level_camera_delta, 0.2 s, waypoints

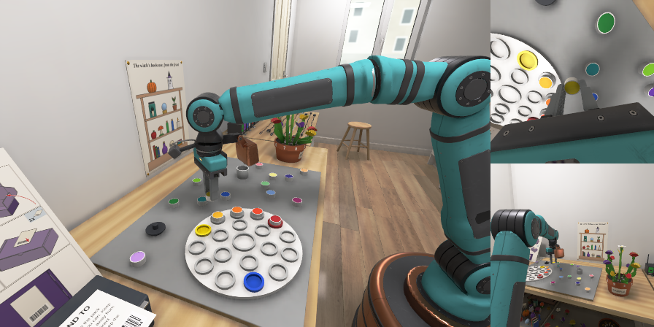R -88 342 545, 0 100 1, -52 -1 85, 28. Camera 417, 1 42 91, 100 -2 0

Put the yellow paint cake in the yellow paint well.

R495502441500498500490
